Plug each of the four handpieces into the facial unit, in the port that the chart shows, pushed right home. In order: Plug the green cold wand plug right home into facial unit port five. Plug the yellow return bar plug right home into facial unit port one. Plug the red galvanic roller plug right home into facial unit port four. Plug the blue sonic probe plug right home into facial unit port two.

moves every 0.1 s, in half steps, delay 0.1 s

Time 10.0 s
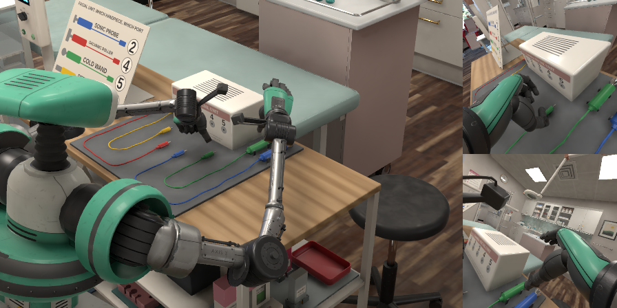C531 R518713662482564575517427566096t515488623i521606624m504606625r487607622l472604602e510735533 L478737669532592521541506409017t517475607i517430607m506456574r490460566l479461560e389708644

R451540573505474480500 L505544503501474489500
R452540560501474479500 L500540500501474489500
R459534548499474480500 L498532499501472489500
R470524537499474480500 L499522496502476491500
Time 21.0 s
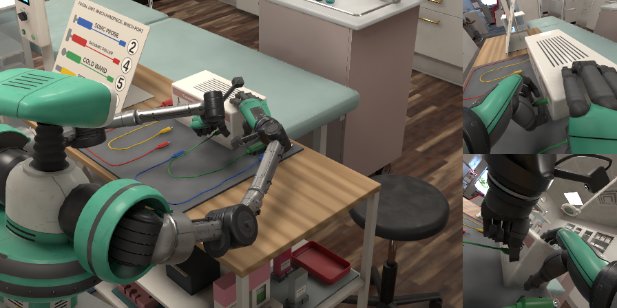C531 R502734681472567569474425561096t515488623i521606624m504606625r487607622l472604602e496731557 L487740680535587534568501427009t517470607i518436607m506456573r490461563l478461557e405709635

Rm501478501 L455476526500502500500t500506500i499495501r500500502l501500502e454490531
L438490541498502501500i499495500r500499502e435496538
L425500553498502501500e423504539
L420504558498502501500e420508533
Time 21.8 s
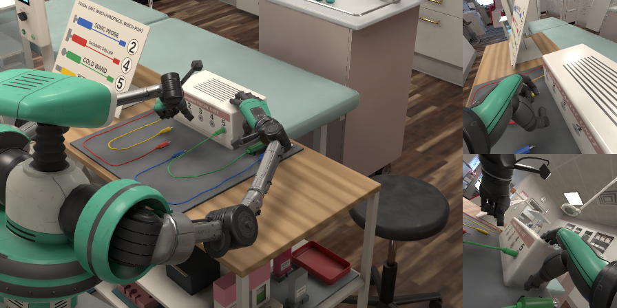C531 R502734681472567569474425561096t515488623i521606624m504607625r487607622l472604602e496732557 L458736698536588532566500425017t518476607i517430608m506456574r490460566l479461560e379709647

L439532543
L459552532500502500500
L480556518500504500500
Rm502478501 L494550508
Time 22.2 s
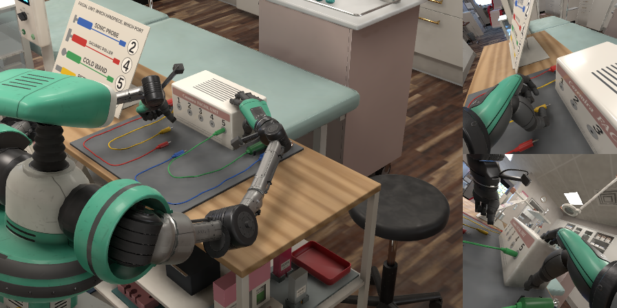C531 R502734681472567569474425561096t515488623i521606624m504606625r487607622l472604602e496732557 L446743706536588531565500424017t518476607i517430608m506456574r490460566l479461560e366711648

L501536502
L502524501500502500500
hold
L502504501
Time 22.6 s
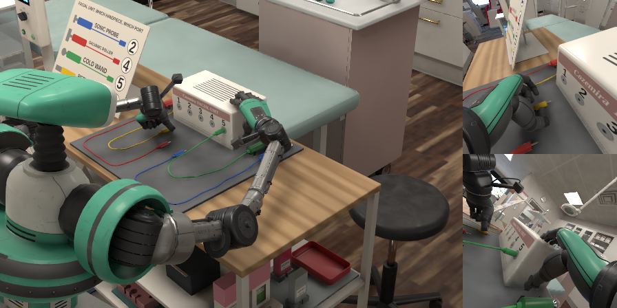C531 R502734681472567569474425561096t515488623i521606624m504606625r487607622l472604602e496732557 L446750706537588530563500422017t518476607i517430608m506456574r490460566l479461560e364715648

hold
hold
L500512500498496501500t500497500i500503500
L500522500498494501500t499498500i500501500
L500526500500494500500t500495498i501504498m500500498r500500498l500500498e506504498
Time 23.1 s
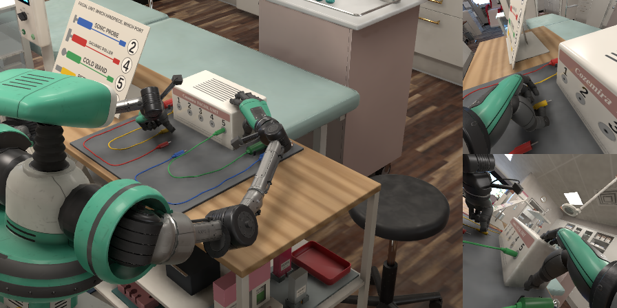C531 R502734681472567569474425561096t515488623i521606624m504606625r487607622l472604602e496731557 L446751705536588530564500424015t517474607i517432608m506456574r490460566l479461560e364715648

L500524500501494502500t500497500i500504500m500501500r499500500l500500499e506502500
L502518501m500500501r500500501
Rm501479501 L502514501500498500500t500498501i500504501m500500501r500500501l500500501
L501510502t500498500i500505500
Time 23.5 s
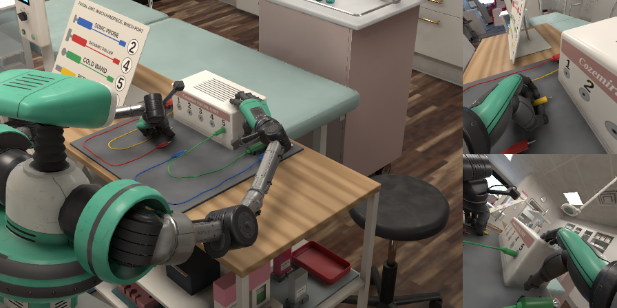C531 R502734681472567569474425561096t515488623i521606624m504606625r487607622l472604602e496732557 L446755705535588532567500426010t517471606i517435608m506457574r490460566l479461559e366716647

L501512502t500498500
L501512504t500497500i501505500
Lt500496500i501505500
hold
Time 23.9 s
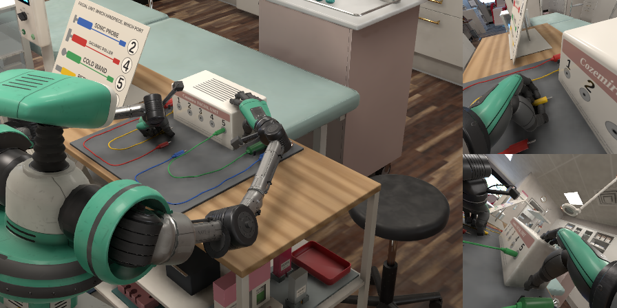C531 R502734681472567569474425561096t515488623i521606624m504606625r487607622l472604602e496732557 L446755705535588532567500426006t518469606i518440608m506457574r490460566l479461560e365716647

Ri501485503 Lt499496500i500505500
Lt499496500i500505500
Lt500500499i500501499
Lt500496497i501504497m500500498r500500498l500500499
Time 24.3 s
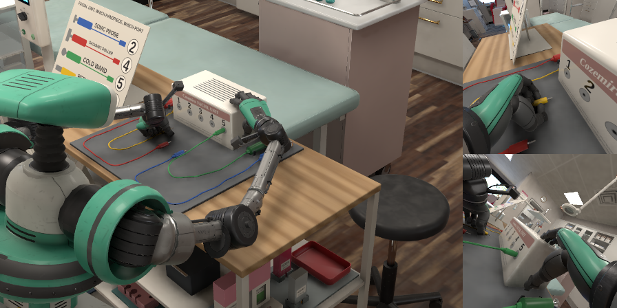C531 R502734681472567569474426562096t515488623i521606624m504606625r487607622l472604602e496732558 L446755705535588532567500426003t518468607i518443608m506457574r490460566l479461560e365716647

L502506501t501491496i502508495m500500497r500500497l501500497
Ri501486504 L502496501t500490496i501509495m500500497r500500497
L502484501m500500497r500500497l501499497
L503470503t500494497i501507497m500500497r500500497l501500497
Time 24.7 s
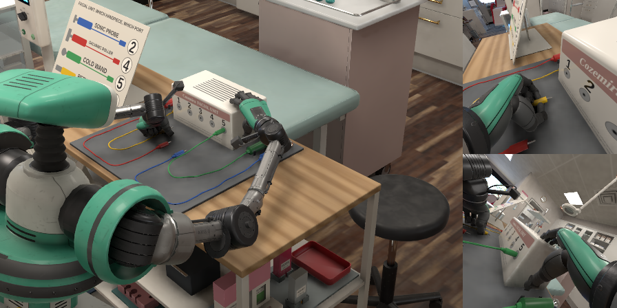C531 R502734681472567569474425561096t515488623i521606624m504606625r487607622l472604602e496732557 L446755705535588532567500426001t518466606i519444607m506457571r490460563l479461557e366716647

L503462510t500497499i501505499m500500497r500500497l500500498
L504458515m500500497r500500497l500500498
L505464517m500500497r500500497l500500498
L505474517i501505497m500500497l500499498
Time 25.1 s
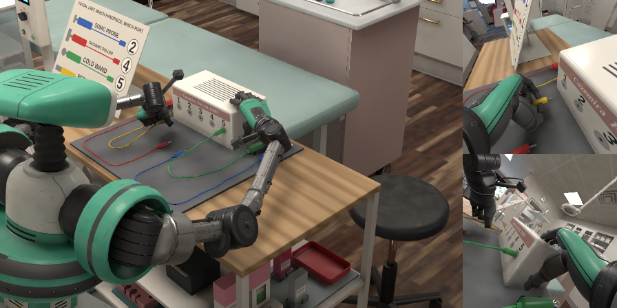C531 R502734681472567569474425561096t515488623i521606624m504606625r487607622l472604602e496732557 L446746707535588532567500426001t518466606i519443608m506456567r490460560l479461554e366714648

L504484515500498500500
L503492512m500499498r500499498l500499499
hold
L503500503
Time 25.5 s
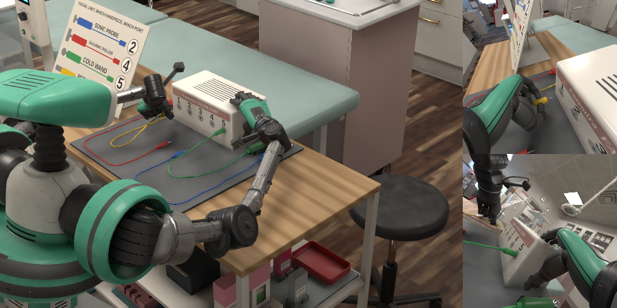C531 R502734681472567569474425561096t515488623i521606624m504606625r487607622l472604602e496732557 L446743710535588532568500426001t518466606i519443608m506456564r490460557l479460552e368712648

Lm500499499r499498499l500499499
hold
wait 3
L509500510499496502500
L515500517499492502500
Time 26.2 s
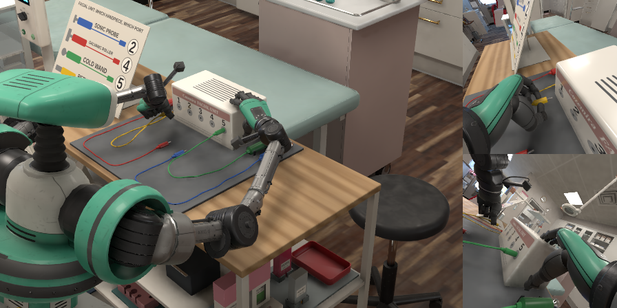C531 R502734681472567569474425561096t515488623i521606624m504606625r487607622l472604602e496732557 L447743710535588533568500427002t518466606i519443608m506455563r490458556l478458551e368712648

L517500518501492502500
L514500515e522488498
L514500513500498500500
L513500511
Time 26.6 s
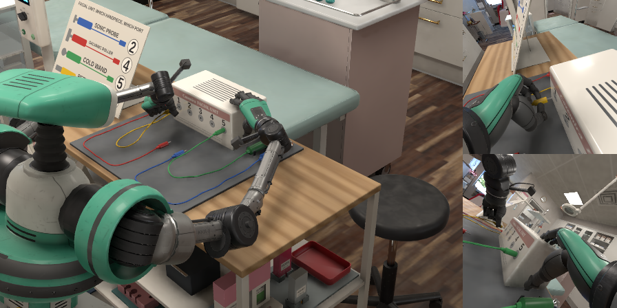C531 R502734681472567569474425561096t515488623i521606624m504606625r487607622l472604602e496732557 L449742713532588534571501430002t518466606i519443608m506455563r490458556l478458551e374710648

L511504510
Ri500485503 L510502508
L508502506
Lt501496498i501506497r500499500
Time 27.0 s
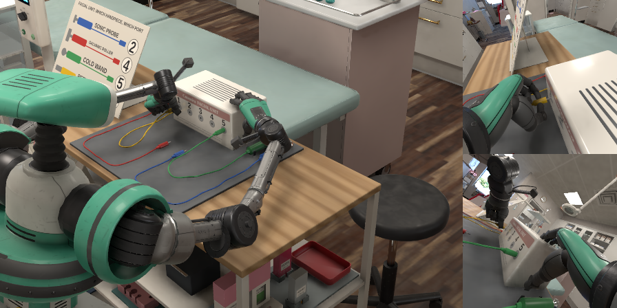C531 R502734681472567569474425561096t515488623i521606624m504606625r487607622l472604602e496731557 L451742715532588534571501430002t517466606i519443608m506455563r490458556l478458551e377710647

Lt502495497
Lt502494497i501508496
Lt502491495i502510494
L508504506t503484491i504516490m500501501
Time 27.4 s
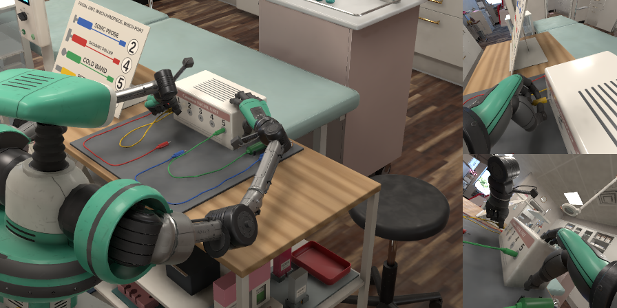C531 R502734681472567569474425561096t515488623i521606624m504606625r487607622l472604602e496731557 L451742715532588534571501430002t517466606i519444608m506455563r490457556l478458551e377709647

L513504511t504479487i505520486
L518504512t504479487
Ri501486504 L518504512t504478487i505521486m500499499
L518502512
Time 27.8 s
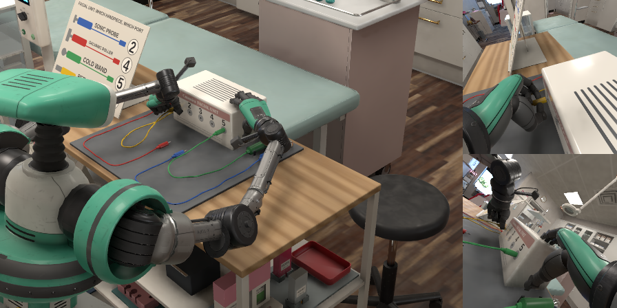C531 R502734681472567569474426562096t515488623i521606624m504606625r487607622l472604602e496731557 L452743716532588534572501430000t517465605i519444608m506456564r490457556l478458551e379709647

L520502511i505521485
L517504508
hold
L514504507
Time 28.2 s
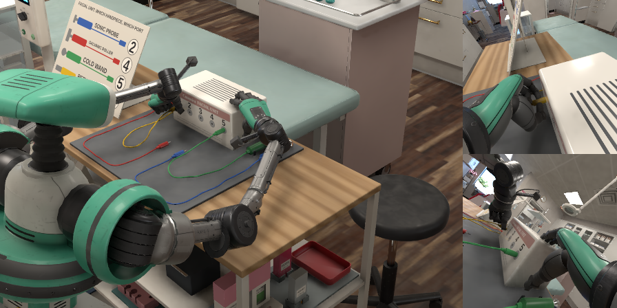C531 R502734681472567569474426562096t515488623i521606624m503606625r487607622l472604602e496731557 L453742717532588534572501431001t516465606i519444608m506455563r490457556l478458551e381709646

Rm502480501
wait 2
Rm503480501 L507504504
L501502502
L498502501
L498502501t503483490i504517489
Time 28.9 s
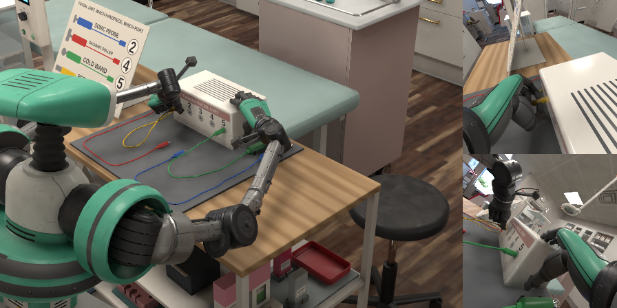C531 R502734681472567569474426562096t515488623i522606624m505607625r487607622l472604602e496731557 L453742717533588534571501430001t517465606i519444608m506455563r490457556l478458551e380709646

Rm501479502 Lt500494497i501506497
L503502503t499500500i500499500
Lt499501500
Lt500502500i500498500
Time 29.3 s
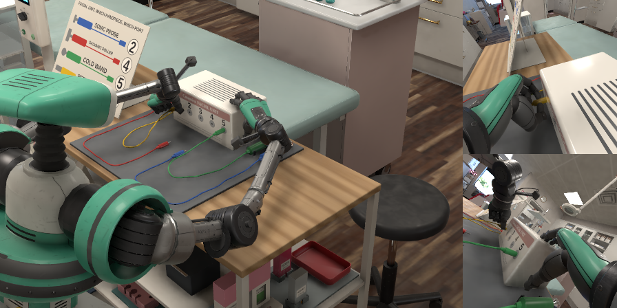C531 R502734681472567569474425562096t515488623i522606624m505607625r487607622l472604602e496731557 L453742717532588534571501430002t517466607i518443608m506455563r490457556l478458551e380709647

Lt500503501i500498500
Lt500505500i499494499m500501502r500501501l500501501
Rm501479501 Lt500505500m500501505r500500503l500501504
L502502501t501502499m500500506r500501504l500501503
Rm500479501 L502500501t501499499i500499500m500500506r500501503l501501505
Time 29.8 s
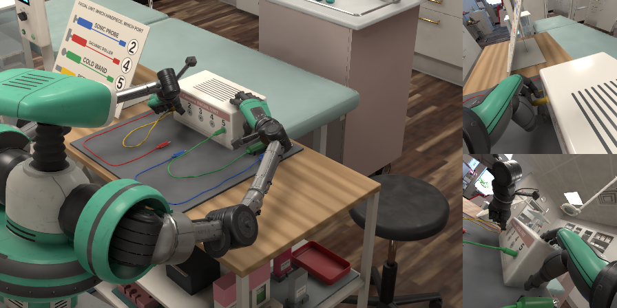C531 R502734681472567569474425561096t515488623i522606624m505607625r487607622l472604602e496731557 L453742717532588534571501430010t516471607i518437607m506455565r490458557l478459552e380709647

L500492500t501498500m500500505r500503504l501501504
L499482496m500501505r500502504l501501504
L494472485t500499500
L490468470500502500500t500503500i500497500r500500502
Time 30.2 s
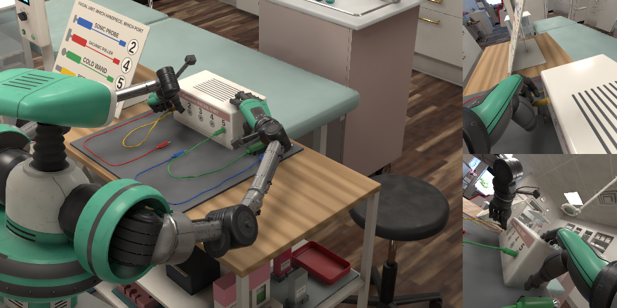C531 R502734681472567569474425561096t515488623i521606624m504607625r487607622l472604602e496731557 L453740716532588534571501430009t517470606i518436607m506456572r490460563l479461558e379709647

Rm501479502 L487478443t499506500i499495500r500500502l500500501
Ri500485503 L483492420498502501500i499495500e454504506
L481502404498502501500e453508504
L482510399498504501500e459514502
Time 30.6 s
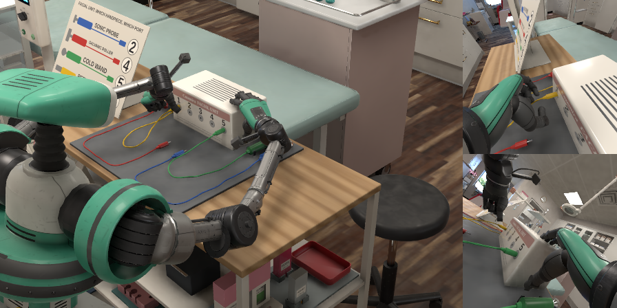C531 R502734681472567569474425561096t515488623i521606624m504607625r487607622l472604602e496731557 L449735704533588534570501429016t517475606i517432608m506456574r490460565l478461559e372709648

L485532413e468522498
Rm501478501 L490552437498502501500e476526496
L495558466498502501500
Ri500486504 L499558488498504501500
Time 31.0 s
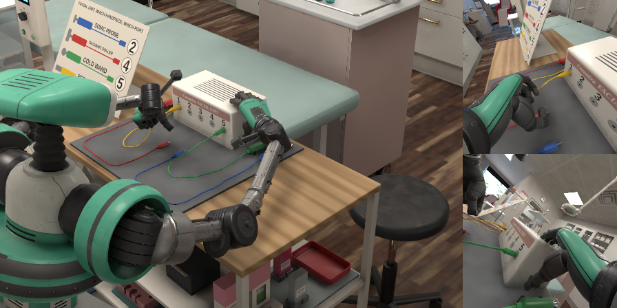C531 R502734681472567569474425561096t515488623i521606624m504606625r487607622l472604602e496731557 L446740686535588533569500428018t517476606i517430608m506456574r490460565l478461560e365713648

L502542499
L503526503
L503512503
L502506501
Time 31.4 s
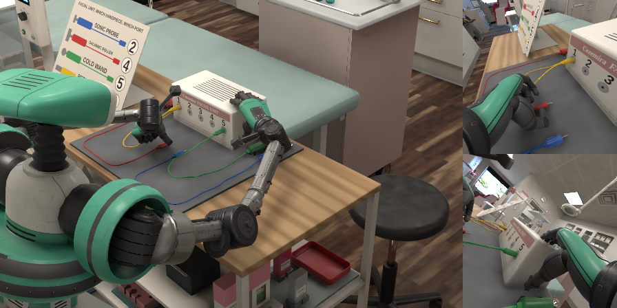C531 R502734681472567569474425561096t515488623i521606624m504606625r487607622l472604602e496731557 L445749684535588532568500426018t517476606i517430608m506456574r490460565l478461560e363716647

hold
hold
Ri501485503 L502506501t500497500i500503500
Rm502479502 L502514501t500499500i500501500
L504522499t501495499i501504499m500500499r500499499l500500499
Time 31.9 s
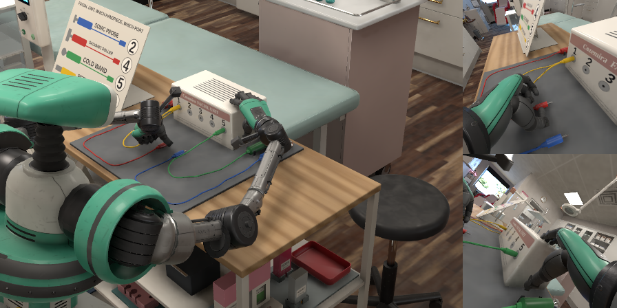C531 R502734681472567569474425561096t515488623i521606624m504606625r487607622l472604602e496731557 L445750684535588532568500426017t517476607i517431608m506456574r490460565l478461560e363717647

L504524499t501497500i500503500m500500501r500500501l501500500
L502520501t500498499i500503499m500501500r500499500
L502514501t500501500i500501500m500500501r500500501
L502512501t500498500i500504500
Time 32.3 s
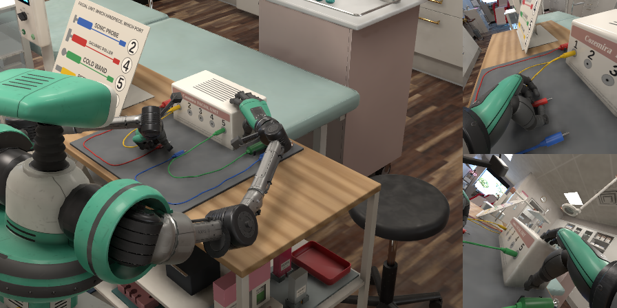C531 R502734681472567569474425561096t515488623i521606624m504607625r487607622l472604602e496731557 L446754684535588532568500426011t517472606i517435607m506457574r490460566l479461559e363719647

L502510501t500497501i500504501
L502510501t500496501i500504501
L501512502t500496500i500505500
Li501505500
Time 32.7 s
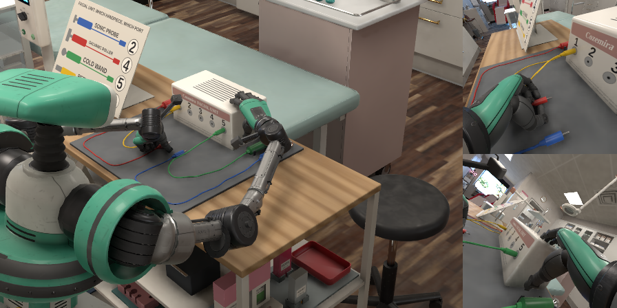C531 R502734681472567569474425561096t515488623i521606624m504607625r487607622l472604602e496731557 L446755684535588532568500426008t517470606i518438608m506457574r490460566l479461560e363719646

L501512504t500496500i501505500
Lt500496500i501505500
Rm501479501 Li500505500
Lt500498499i500503499
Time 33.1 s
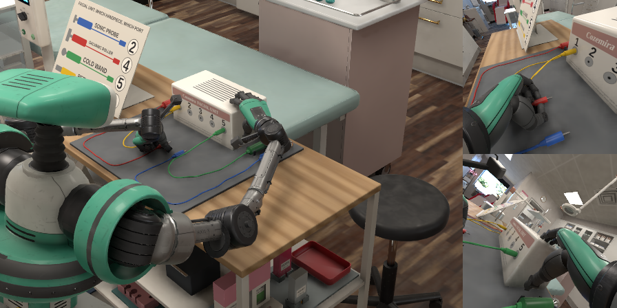C531 R502734681472567569474426562096t515488623i521606624m504607625r487607622l472604602e496731557 L446755684535588532568500426003t518468607i519442608m506456574r490460566l479461560e363719646

Lt500493497i501507496m500500497r500500498l500500498
Rm501479501 L502510501t501489495i502511494r500500497l500500497
L502504501t500489495m500500497
L502494501m500500497r500500497l501500497
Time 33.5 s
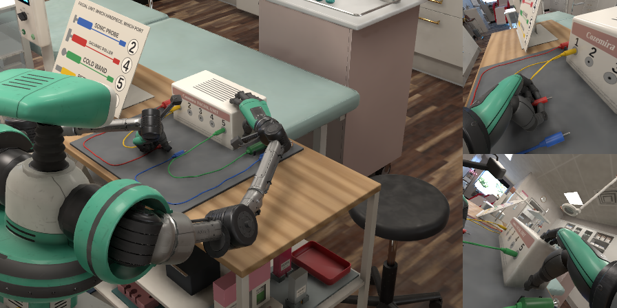C531 R502734681472567569474425562096t515488623i521606624m504606625r487607622l472604602e496731557 L446755684535588532568500426001t518466606i519444607m506456572r490460564l479461558e363719646

L505480503m500500497r500500497e503486505
Ri500486504 L508466506t501491496i502509495m500500497l501499498e508480506
L519464516t501494497i501506497m500500497r500500497l500500498
L532466529t501495498i501505498m500500497l500500498
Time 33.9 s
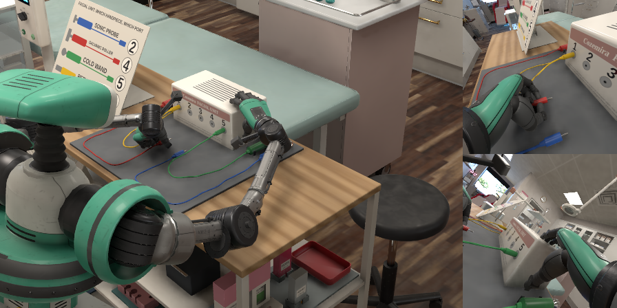C531 R502734681472567569474425561096t515488623i521606624m504606625r487607622l472604602e496732557 L446751684535588532568500426001t517466606i519444608m507456569r490460561l479461555e364717647

L548470541m500500497r500499497l500500498
L559474544i501506497m500500497l500499498
L568482522t500494497i501507496
L570488492t500493496i501508495m500499498r499499499l500499499e567486489
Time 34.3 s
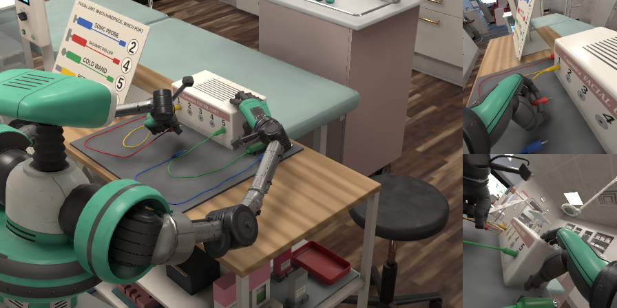C531 R502734681472567569474425561096t515488623i521606624m504606625r487607622l472604602e496732557 L455745692535588532568500426001t518466606i519444609m507456565r490459558l479460552e374714647

L560496470t501492496i502509495l500499499e557490487
L548498463t501493497i502508496r500499499
Rm502479502 L535502466t500496498i501506497r500499499l500499499
L528504474
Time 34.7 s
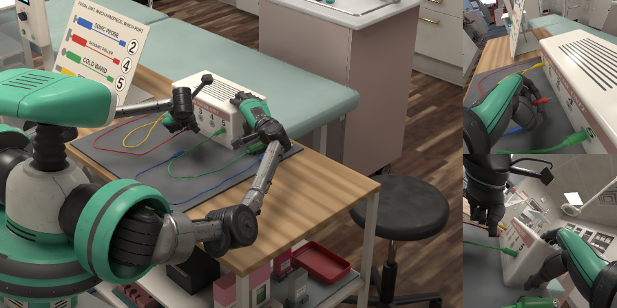C531 R502734681472567569474425561096t515488623i521606624m504606625r487607622l472604602e496731557 L467743687535588532568500426001t518466606i519444608m507455563r490459557l478459551e386712644

L520504482r500499499
L513502488
hold
hold
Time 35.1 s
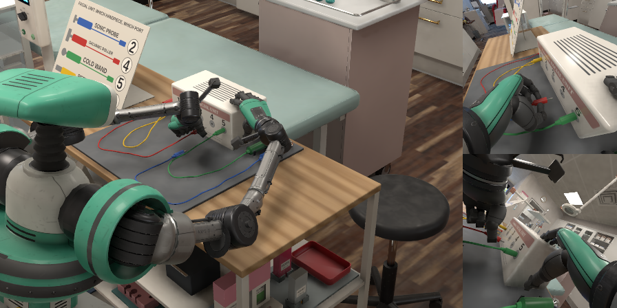C531 R502734681472567569474425561096t515488623i521606624m504607625r487607622l472604602e496731557 L472743682535588532568500426001t517466606i518444608m507455563r490458556l478458551e390713643

L502502501
hold
hold
Rm501478501
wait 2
L507500513502496499500
L513500519502494499500
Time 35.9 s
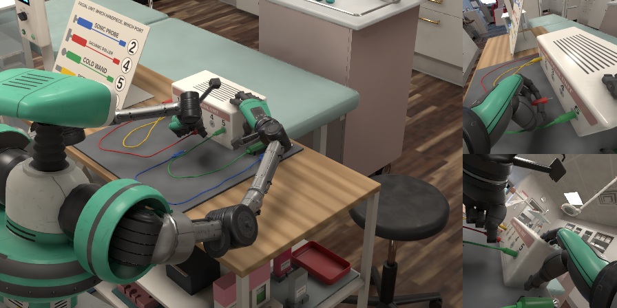C531 R502734681472567569474425561096t515488623i521606624m504607625r487607622l472604602e496731557 L472743682535588532568500427001t517466606i518444608m507455563r490457556l478458551e390713643

L515500519502494499500
L517500516
L514500515500498500500
L511502512
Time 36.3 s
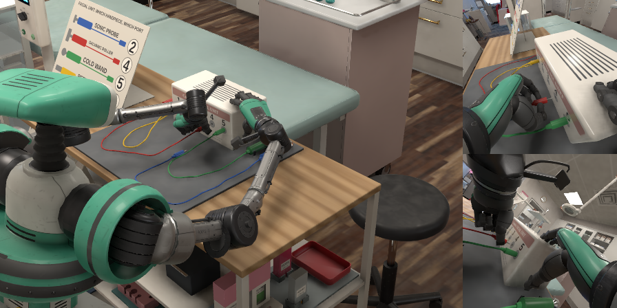C531 R502734681472567569474425561096t515488623i521606624m504607625r487607622l472604602e496731557 L475742686534587534570500429001t517466606i518444608m507455563r490457556l478458551e394712641

L511502510
L511502510
hold
Lt501495498i502507496
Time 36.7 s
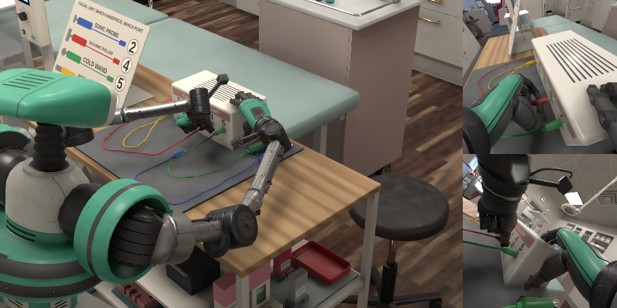C531 R502734681472567569474425561096t515488623i521606624m504607625r487607622l472604602e496731557 L477742688534587534571500429001t517466606i518444608m507455563r490457556l478458551e396711640

Lt501494497i502508495
Lt501493497i502509495
Ri501485503 L505502503t501490495i501511493r499500500
L510502506t503484491i503516489m500500501r500500501l500500501
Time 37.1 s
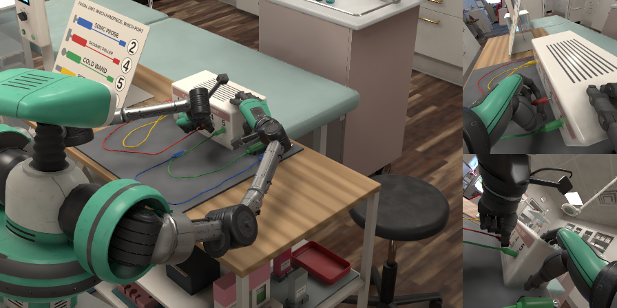C531 R502734681472567569474425561096t515488623i521606624m504606625r487607622l472604602e496731557 L476742688534587535571500429001t517466606i520444608m507455563r490457556l478458551e396711640

L515504509t504478487i505521484
Ri501486504 L517504510
L517504510m500500499
L518502512i505522484r499499499
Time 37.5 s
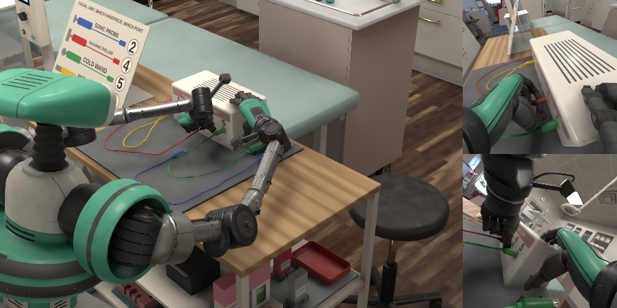C531 R502734681472567569474425562096t515488623i521606624m504606625r487607622l472604602e496731557 L478742689534587535571500429000t516465606i519444608m507455564r490457557l478458551e398711639

L518504512l501500499
L517504508
hold
hold
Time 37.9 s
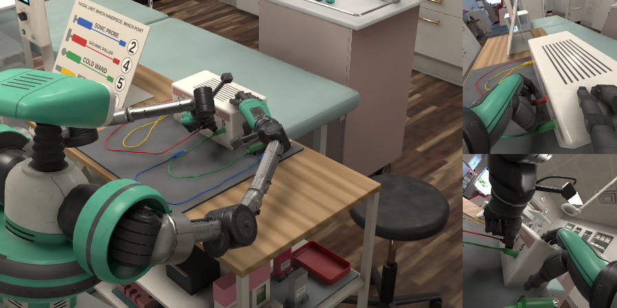C531 R502734681472567569474426562096t515488623i521606624m504606625r487607622l472604602e496731557 L479742689534587535571500430000t516465606i518444608m507455563r490457556l478458551e400710638

Rm502479502 L507502504
L501502502
L498502501t504478486
L498502501t503483490i504517489
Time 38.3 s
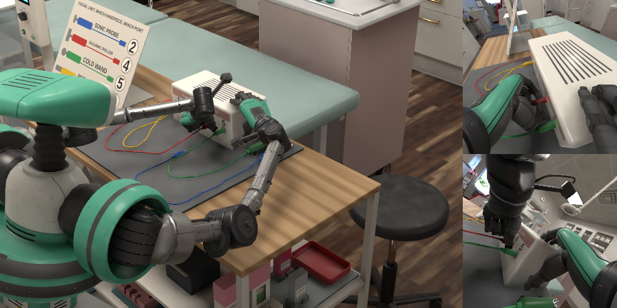C531 R502734681472567569474425562096t515488623i522606624m504607625r487607622l472604602e496731557 L479742689534587535571500429000t517465606i519444608m507455563r490457556l478458551e399710639

Lt500494497i501506497
L502502501t499500500i500499500
Lt499501500
Rm500478501 Lt500502500i500498500
Lt500503500i500498500
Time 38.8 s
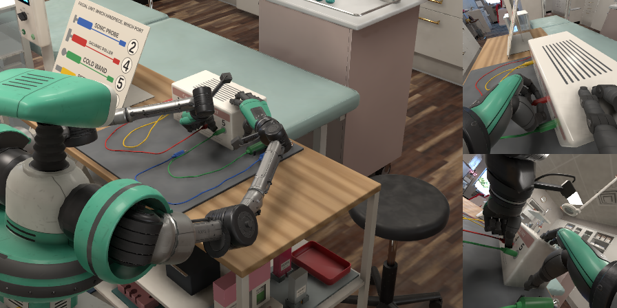C531 R502734681472567569474425561096t515488623i522606624m505607625r487607622l472604602e496731557 L479742689534587535571500429003t516466607i518442609m507455563r490457556l478458551e399710639

Ri500485503 Lt500505499i499494499m500500502r500501501l500501501
Lt500505500m500501506r500501502
Lt501503500m500502507r500502506l500501504
L504502501t501503501i500499500m500501507r500501504l501503505
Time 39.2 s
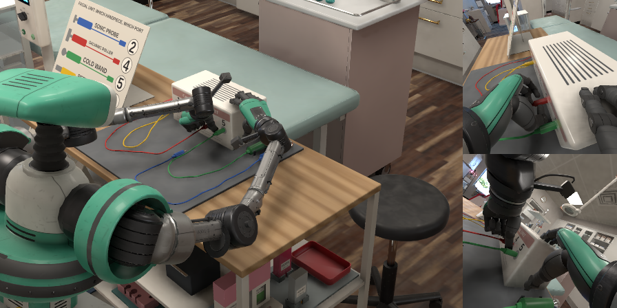C531 R502734681472567569474425561096t515488623i521606624m504606625r487607622l472604602e496731557 L478742689534587535571500429009t516470606i518436608m507456566r490458557l478459552e398710639

L504494499m500500506r501503504l501502506e497490503
L501486498500502500500r500501505
Ri500486504 L494474493i500501500l500499503
L486468485498502501500t500498500i500503500r500499503l500500502
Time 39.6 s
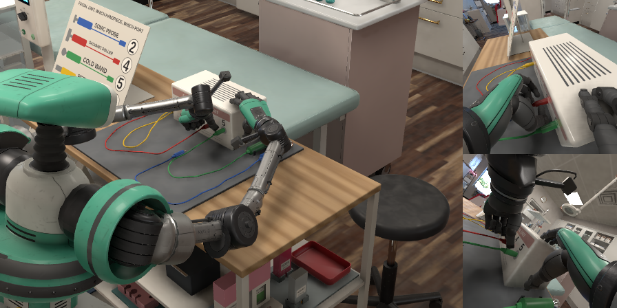C531 R502734681472567569474425561096t515488623i521606624m504606625r487607622l472604602e496732557 L478740689535587534570500429011t517472606i518436608m507457573r490460564l479461558e398709640

L471476468t500495500i500504500
L457492453499502502500i500503500r500500501
Rm502479502 L448504443501502502500t500499499i500502499
L444512438501502502500t501494497i502507497m500500498r500500498l501499498e444518517
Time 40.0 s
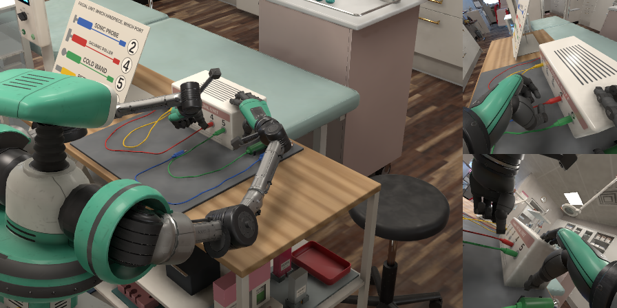C531 R502734681472567569474425561096t515488623i521606624m504606625r487607622l472604602e496732557 L471736680535588533569500428005t517468607i518439608m507457574r490460566l478461560e391710643

L450532445499502502500t500499500i500500501m500500501r500499500l501500500e451520511
L462550456t500497499i500504499m499500500r500500499l500500499e460524506
L479560476498502501500t500501501i499496501m499500502r500500501l500500501e473526501
L494560493498502501500t500501501m500500501e485524498
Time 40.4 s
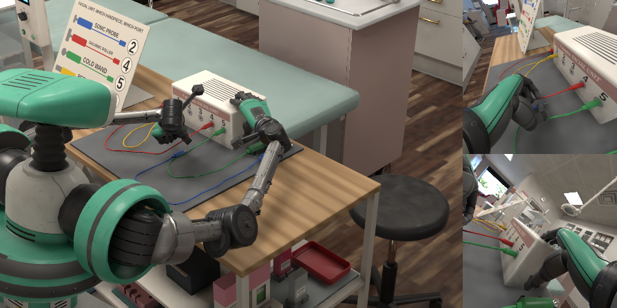C531 R502734681472567569474425561096t515488623i521606624m504607625r487607622l472604602e496731557 L461743669535588533568500427001t518465605i519443607m506457574r490460565l479461559e381714645

L501546502499502502500
L501534504499502502500t500503501i500497501
L496518509t500508500i499492500
L490508515t500509501i499492500
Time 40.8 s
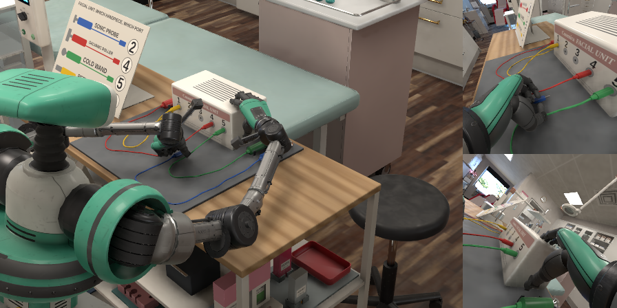C531 R502734681472567569474425561096t515488623i521606624m504607625r487607622l472604602e496731557 L460751669535588532567500425005t518468606i518438608m506457575r490460566l479461559e379718645

Rm501478501 L488502518t499507501
L491502513t499503500
L496502507
hold
